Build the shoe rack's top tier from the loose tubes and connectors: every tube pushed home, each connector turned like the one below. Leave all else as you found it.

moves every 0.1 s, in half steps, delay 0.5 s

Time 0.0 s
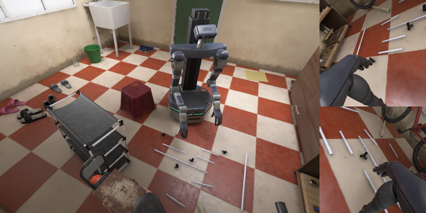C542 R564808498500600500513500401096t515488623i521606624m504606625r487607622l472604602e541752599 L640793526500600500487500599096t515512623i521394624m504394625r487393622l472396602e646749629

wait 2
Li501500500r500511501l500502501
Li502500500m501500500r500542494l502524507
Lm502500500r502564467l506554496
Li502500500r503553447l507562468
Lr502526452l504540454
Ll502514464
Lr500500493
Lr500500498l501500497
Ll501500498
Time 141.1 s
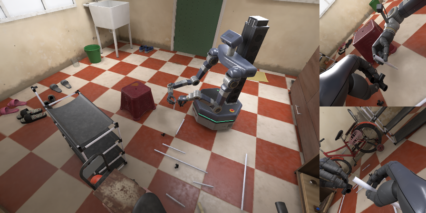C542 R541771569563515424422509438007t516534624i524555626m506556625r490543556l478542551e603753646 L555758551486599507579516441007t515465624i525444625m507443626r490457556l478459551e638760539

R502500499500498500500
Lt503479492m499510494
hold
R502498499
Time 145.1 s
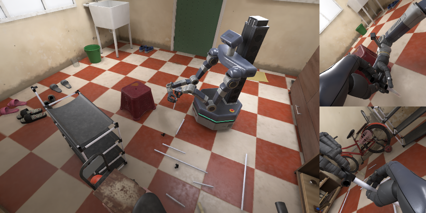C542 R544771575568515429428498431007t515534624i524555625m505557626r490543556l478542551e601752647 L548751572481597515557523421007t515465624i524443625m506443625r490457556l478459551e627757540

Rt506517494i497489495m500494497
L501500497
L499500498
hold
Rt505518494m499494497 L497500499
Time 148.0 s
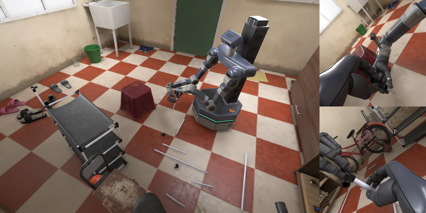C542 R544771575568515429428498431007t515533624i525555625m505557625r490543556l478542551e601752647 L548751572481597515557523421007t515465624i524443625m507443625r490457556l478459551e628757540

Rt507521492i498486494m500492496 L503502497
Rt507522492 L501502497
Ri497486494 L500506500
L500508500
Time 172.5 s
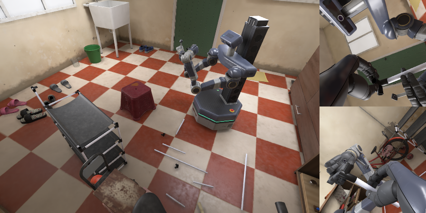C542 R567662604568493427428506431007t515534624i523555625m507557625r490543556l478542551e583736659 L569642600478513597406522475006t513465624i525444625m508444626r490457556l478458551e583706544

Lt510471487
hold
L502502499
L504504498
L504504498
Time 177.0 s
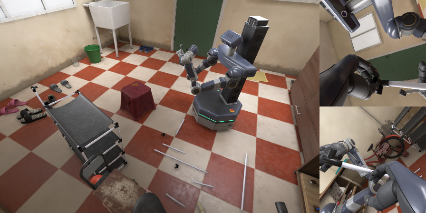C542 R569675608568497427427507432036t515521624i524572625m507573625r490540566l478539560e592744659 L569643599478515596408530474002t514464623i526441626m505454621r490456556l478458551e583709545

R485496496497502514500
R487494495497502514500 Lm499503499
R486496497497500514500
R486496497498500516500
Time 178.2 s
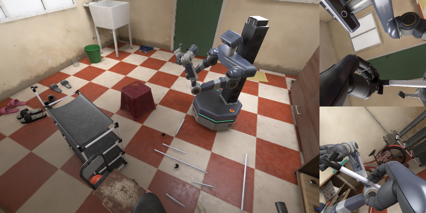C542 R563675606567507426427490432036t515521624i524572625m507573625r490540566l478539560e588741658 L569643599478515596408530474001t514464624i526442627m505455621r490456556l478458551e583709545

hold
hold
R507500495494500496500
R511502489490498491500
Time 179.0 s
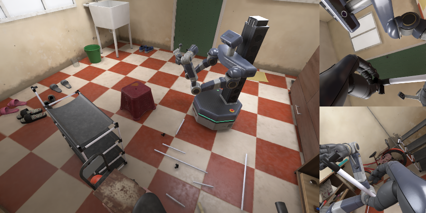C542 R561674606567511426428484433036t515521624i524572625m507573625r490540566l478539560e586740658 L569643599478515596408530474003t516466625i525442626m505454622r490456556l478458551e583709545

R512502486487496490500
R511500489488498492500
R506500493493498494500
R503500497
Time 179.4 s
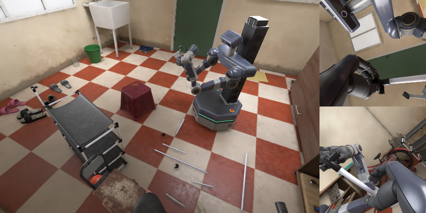C542 R563675603569501427428483432036t515521624i524572625m507573625r490540566l478539560e590744655 L569643599478515596408530474003t516466625i525442626m505454622r490456556l478458551e583709545

R502500499500500500500
hold
Rt500503500i500496500m500496500
Rt500504500
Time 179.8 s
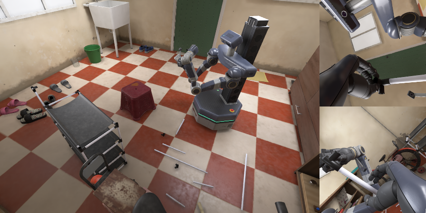C542 R565675601569489429428481433036t515521624i524572625m507573625r490540566l478539560e595748652 L569643599478515596408530474003t516466625i525442626m505454622r490456556l478458551e583709545

Ri500496500m500496500
Rt500503500i500496500m500496500
Rt500503500i500496500m500496500
Rt500503500i500496500m500496500
Rt500503500i500495500m500496500
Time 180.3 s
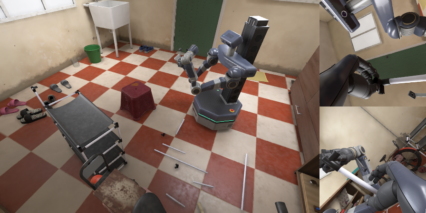C542 R565675601570488429428481433035t515522624i524571625m507572625r490540566l478539560e596749651 L569643599478515596408530474003t516466625i525442626m505454622r490456556l478458551e583709545

Rt500503500i500495500m500496500
Rt500504500i500495500m500496500
Rt500504500i500495500m500496500
Rt500504500i500495500m500496500
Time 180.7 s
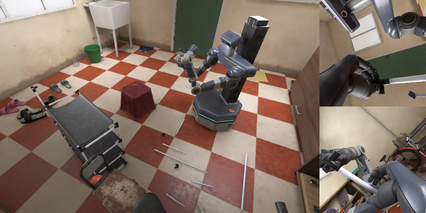C542 R565675601570488429428481433025t515526624i524566625m507567625r490540566l478539560e596749651 L569643599478515596408530474003t516466625i525442626m505454622r490456556l478458551e583709545

Rt500504500i500497500m500496500
Rt499500500i500499500m499500500
Rt501514495i498493497m499495497r500500499l501500499
Rt503526489i497486494m499489494r500500497l501500497
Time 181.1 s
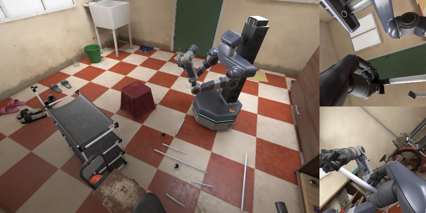C542 R565675601570488429428481433016t515530624i524560625m506562625r490540566l478539560e596749651 L569643599478515596408530474003t516466625i525442626m505454622r490456556l478458551e583709545

Rt504532485i497483492m499486493
Ri497482492r500500497
Rt504531485i496481492m500486493r500500497l501500497
Ri495482492
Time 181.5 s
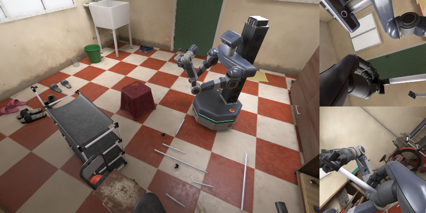C542 R565675601570488429428481433011t515532624i524557626m506558625r490540566l478539560e596749651 L569643599478515596408530474003t516466625i525442626m505454622r490456556l478458551e583709545

Rt504529487i495483493m500487494r500500497
Rt503526489i497484493m498489495r500500497l500500498
R502498499t503524490i497485494m498490495l500500498
Rt503522491i498486494m499491495r500501497
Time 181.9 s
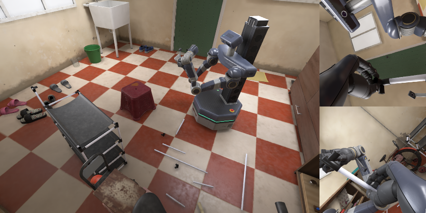C542 R565675601570488429428481433006t515535623i525556625m505556624r490540563l479539557e596749651 L569643599478515596408530474003t516466625i525442626m505454622r490456556l478458551e583709545

Rt502521492i497487495m500492496l500501498
Rt502519493i497488495
Ri498488495m500493497r499501499
Rt502519493l500501499
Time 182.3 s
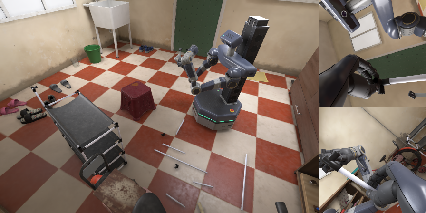C542 R565675601570488429428481433006t515535623i523556626m506556624r490540560l479539554e596749651 L569643599478515596408530474003t516466625i525442626m505454622r490456556l478458551e583709545

Rr499502499
Rl500501500
Rt502520492m499492496l500501500
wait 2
Rt503522492i497487495 Lt503492498i498507498
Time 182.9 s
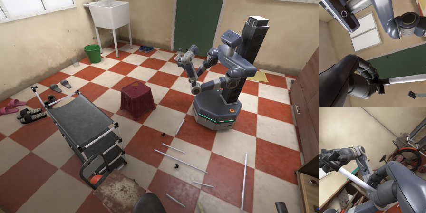C542 R565675600570488429428481433007t515534624i524556625m506556624r490542556l478541551e596749651 L569642599478515596408530474003t516466625i525442626m505454622r490456556l478458551e583709545

Lt501500500i500501500
Lt500502500i500498500m500498500
Lt500503500i500498500m500497500
Lt500504499i500496499m500495500
Rt503520492 Lt500507499i500493499m500487501r500501502l500501501
Lt500509499i499490499m500481502r500502506l501503503
Rt502519493i498488495m500493497 Lt500506500m501483503r500501504l500501504
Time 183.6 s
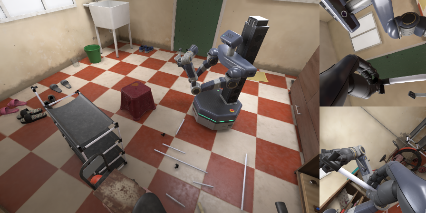C542 R565675600570488429428481433006t515535624i523556626m505556624r490543556l478542551e596749651 L569643599478515596408530474005t515467625i525441627m505454622r490456556l478458551e583709545

Lr500503504l500501503
Lm501495501r500502504l500499504
Lr500501504l501501504
Ri497489495 Lr500499503l501501504
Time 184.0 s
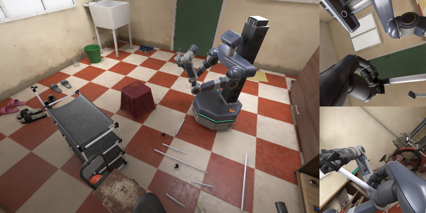C542 R565675600570488429428481433007t515535624i523556626m505556624r490543556l478542551e596749651 L569643599478515596408530474017t515472624i525436625m505445622r490457557l478459551e583709545

Rt503518493 Li500501500r500500502
hold
hold
Rt503521492i498488495m500492496 L504496485t500497500m500501500
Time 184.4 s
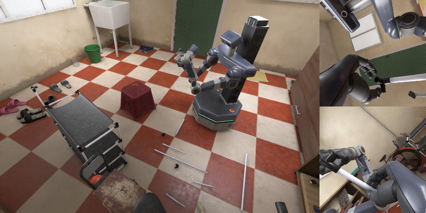C542 R565675600570488429428481433007t515534624i524556625m506557624r490543556l478542551e596749651 L569643599478515596408530474032t515477624i524429625m506431625r490460563l478460556e583709545

Rt504522492 L508496468t500491498i499504499m500504499r500500499l500500499
Rm500491496 L512506451500498500500t500497500i500502500m500501500r499500500l500500501
L512522442500496496500t501491498i499505499m500504499r500499498l500499499
L508544449496488486500t500500501i500499500m500500501r500500501l500500501
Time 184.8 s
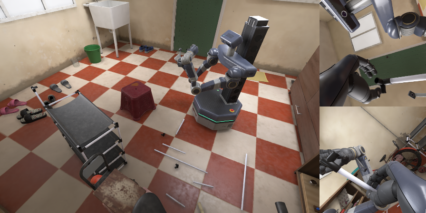C542 R565675600570488429428481433007t515534624i523556625m506556624r490543556l478542551e596749651 L569643599478515596408530474032t515477624i524430625m506430625r490460566l479461559e583709545

L505564461493478479500t500503501m500499501e530568463
L503580471494474476500i501498501m500498501
Rt503520492m499492496 L501588476494474476500
L498592479493474475500t500502500
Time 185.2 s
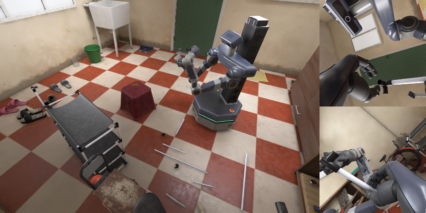C542 R565675600570488429428481433007t515534624i524555625m507556624r490543556l478542551e596749651 L571644592477515596409531473025t515472624i524433625m506432624r490460565l479461559e584709542

L498594481492476475500
L498594481492476475500
L498592481492474475500
L498592481492474475500
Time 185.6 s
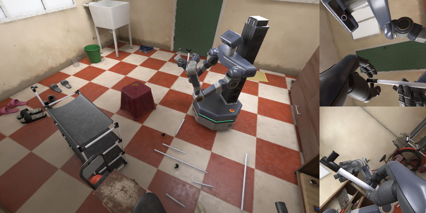C542 R565675600570488429428481433007t515534624i524555625m507556624r490543556l478542551e596749651 L571659583465523591420543458027t515473624i524432625m506431625r490460566l479461560e590723535

L496594480493474475500
L496594480494474476500
L498592481492474477500
L497590482492474475500
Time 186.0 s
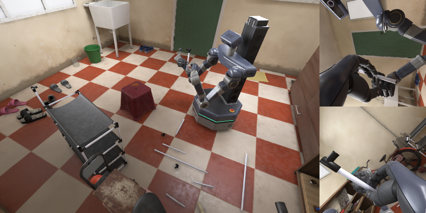C542 R565675600570488429428481433007t515534624i524555625m507556624r490543556l478542551e596749651 L570680579453535581439554442028t515475624i524432626m506431625r490460566l479461560e603740533

L496592480492474475500
L496592480493476475500
L497592482493474475500
L495592483492474475500
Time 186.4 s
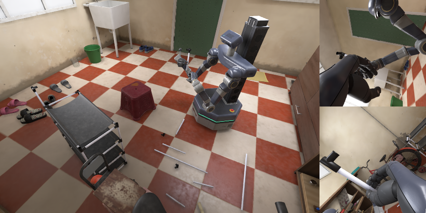C542 R565675600570488429428481433007t515534624i524555625m507556624r490543556l478542551e596749651 L569701574446548569463560429028t515475624i524432625m506431625r490460566l479461560e620753534

Rt504521492 L494592481492474475500
L494592481492474477500
L494594481492474477500
L495594483493474475500
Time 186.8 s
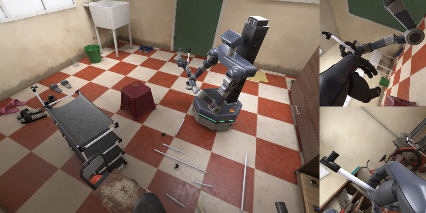C542 R565675600570488429428481433007t515534624i524555625m507556624r490543556l478542551e596749651 L568722569445562556489561422028t515475624i524432625m506431625r490460566l479461560e636760537

L495592483493474475500
L494592481492474475500
L494592481492474475500
L492592482492474477500
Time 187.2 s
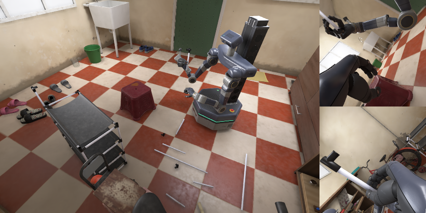C542 R565675600570488429428481433007t515534624i524556625m507556624r490543556l478542551e596749651 L567741565447573543513557419028t515475624i524432626m506431625r490460566l479461560e651762542

L492592482494474476500
L492594482494474476500
L493594479492474475500
L493594479492474475500
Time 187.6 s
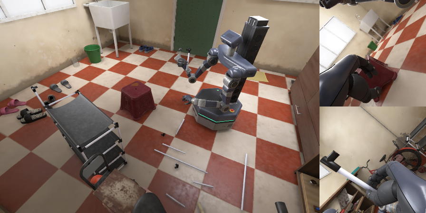C542 R565675600570488429428481433007t515534624i524556625m507556624r490543556l478542551e596749651 L566762560455584529539548422028t515475624i524432625m506431625r490460566l479461560e661762545

L492592482492474477500
L490592481492472477500
L491594480492472477500
L491594480492474477500
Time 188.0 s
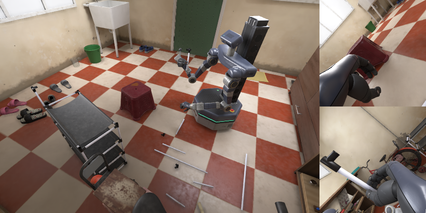C542 R565675600570488429428481433007t515534624i524556625m507556624r490543556l478542551e596749651 L564784556467593518562535430028t515475624i524432625m506431625r490460566l479461560e666762546

L492586482492476477500
L495552489496486486500
L498516496498496496500
hold
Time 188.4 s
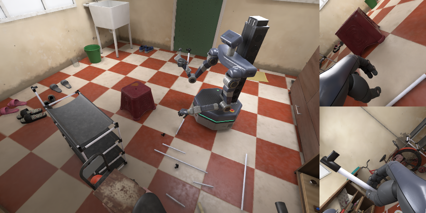C542 R565675600570488429428481433007t515534624i524556625m507556624r490543556l478542551e596749651 L563805551483598507580518443028t515475624i524432626m506431625r490460566l479461560e666762545

hold
hold
hold
hold
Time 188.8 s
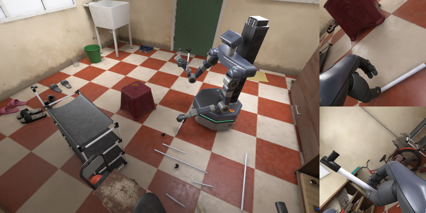C542 R565675600570488429428481433007t515534624i524556625m507556624r490543556l478542551e596749651 L562823547498600502590503456028t515475624i524432626m506431625r490460566l479461560e661762544

Rt504521492i498489496
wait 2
L499540503
L497580503
Rt504520493 L496582502
L496562500
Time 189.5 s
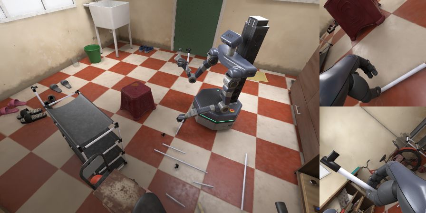C542 R565675600570488429428481433007t516534624i524556625m507556624r490543556l478542551e596749651 L562822547497600501590503456028t515475624i524432626m506431625r490460566l479461560e661762544

L498550501
Rt503519493i497489496 L500540500
Ri497490496 L500526500
Rt503518493m499493496 L500514500
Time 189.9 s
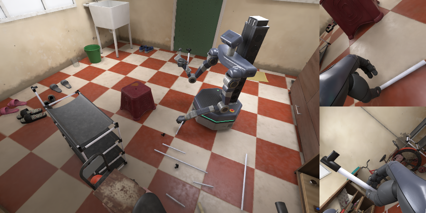C542 R565675600570488429428481433007t516534624i524556625m507556624r490543556l478542551e596749651 L562831547498600501590503456028t515475624i524432626m506431625r490460566l479461560e659762543

L500506500
hold
hold
Rt503520492i498488495 Lt500495500i500506500m500505500
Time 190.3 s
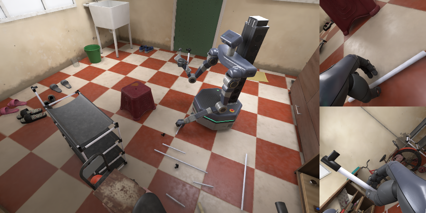C542 R565675600570488429428481433007t516534624i524556626m507556624r490543556l478542551e596749651 L561843547498600501590503456028t515475624i524432626m506431625r490460566l479461560e654762542

L503502501
Li500506500m500505500
Rt503521492m499492496 L503500501t500494500i499506500m500505500
Lt500493500i500506500m500505500
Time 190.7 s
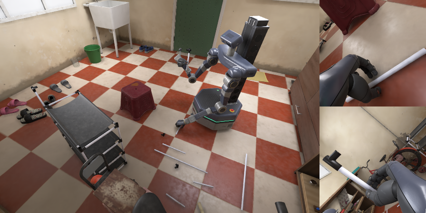C542 R565675600570488429428481433007t516534624i524556626m506556624r490543556l478542551e596749651 L561845547497600501590503456029t515475624i524432626m506431625r490460566l479461560e653762542

Lt500494500i500506500m500505500
Lt500493500i500506500m500505500
L501500502t500492499i500506500m500505500
Lt500491499i500506500m500505500
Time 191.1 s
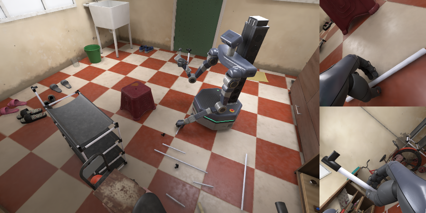C542 R565675600570488429428481433007t516534624i524556625m506556624r490543556l478542551e596749651 L561845547498600501590503456023t515474625i524438626m506436625r490460566l479461560e653762542

Lt500497499i499502499m500506500
Lt500493498i499505498m500501499
L502500499t500489497i498507498m499502498r500500498l500500499
Lt501484495i498508497m499503497r500500497l501500497
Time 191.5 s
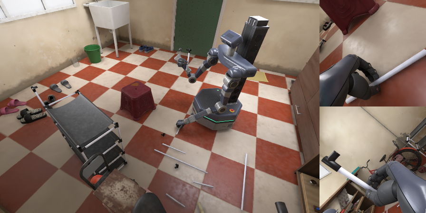C542 R565675600570488429428481433007t516534624i524556625m505556624r490543556l478542551e596749651 L561845547497600501590503456012t515470625i524444626m506442625r490460566l479461560e654762542

Lm499505498
L501502502t501486496r500500497l501499497
Ri497488495m500493497 Li498509497r500500497l501499497
hold
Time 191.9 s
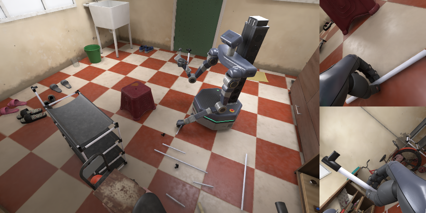C542 R565675600570488429428481433007t516534624i524556625m505556624r490543556l478542551e596749651 L561845547497600501590503456008t515469626i524446626m507446626r490460566l479461560e654762542

Lr500500497l500500498
Lr500500497l500500498
hold
Lr500499498l500499498
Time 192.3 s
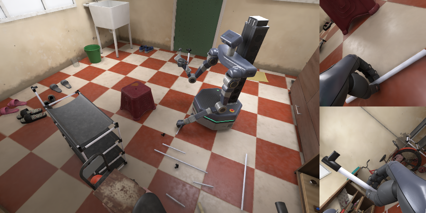C542 R565675600570488429428481433007t516534624i524556625m505556624r490543556l478542551e596749651 L561845547497600501590503456007t515467625i524445626m506445625r490460563l479461557e654762542

hold
hold
Lm500504498r499499499l500499499
hold
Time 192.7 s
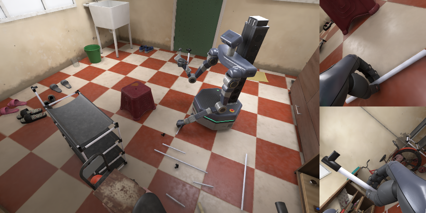C542 R565675600570488429428481433007t516534624i524556625m505556624r490543556l478542551e596749651 L561845547497600501590503456007t515467625i525446627m506445625r490460559l479460554e654762542

hold
L500496500r500499499
R501502497 L502490499
R500514489500502500500 L500480500
R498528479502504499500 L500474500
R496546469504510498500 L498468501
R493560459504516498500 L500462500
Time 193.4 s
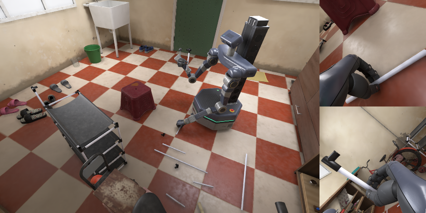C542 R565675600570488429428481433007t516534624i524556625m505556624r490543556l478542551e596749651 L561845547497600501590503456007t515467625i525446627m506445625r490459557l478459551e654762542

R492572451506520498500 L499456498
R491578447505520496500 L497450493
R490580446505520496500 L492446486500504500500
R490582446507520497500t502521492 L488446481500510500500
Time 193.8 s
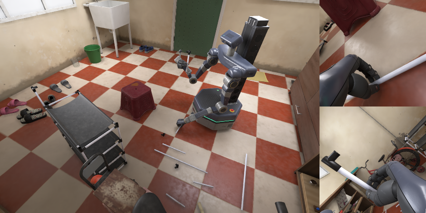C542 R564679597568488427427482434007t516534624i524556625m505556624r490543556l478542551e598750650 L561840547497600501590503456007t514467625i525446626m506445626r490458556l478459551e655762543

R492582445507520497500 L479444472499518498500
R490580446506520498500 L476444465499526498500
R489580444505520496500 L473444457500528500500
R491582443507520495500 L470446456500528500500
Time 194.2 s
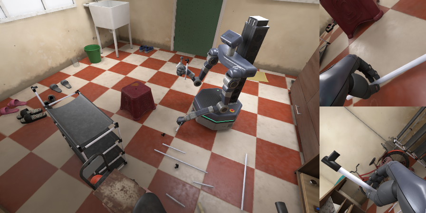C542 R562695586557489418418486445007t516534624i524556625m505556624r490543556l478542551e611757648 L561830546497600501590503456007t514467625i525446626m506445626r490458556l478459551e658762543

R492582445507520497500 L470446454499528498500t503486496m500505497r500499499
R490580446506520498500 L470446456499528498500
R490580446505522496500 L470444456499528498500
R491580443505522496500 L471444453500528500500
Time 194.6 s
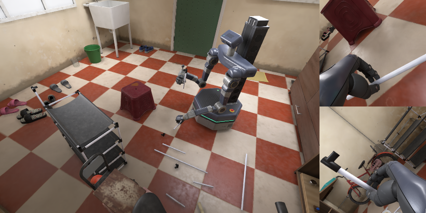C542 R559713573544492410410490457007t515534624i524556625m505556624r490543556l478542551e624761646 L556818540498600501582502443007t514467625i525446626m506445626r490458556l478459551e652762542

R491580443506520498500 L471444453500528500500
R490580446506520498500 L470446456499528498500
R490580446505520496500 L470446456499528498500
R490578446505520496500 L472446455499526498500
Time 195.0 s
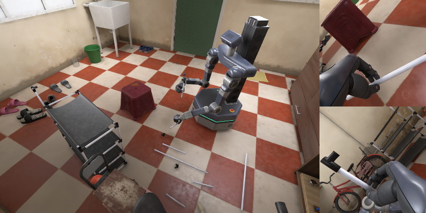C542 R556732561530495405405495471007t515534624i524556625m505556624r490543556l478542551e633762646 L550807530499600501568502427007t515467625i525446626m506445625r490457556l478459551e638760536

R491570449506518498500 L475450461498524501500
R493562457506516498500 L477456466498522501500
R494550466506514498500 L482464473500518500500
R497528482 L491480484
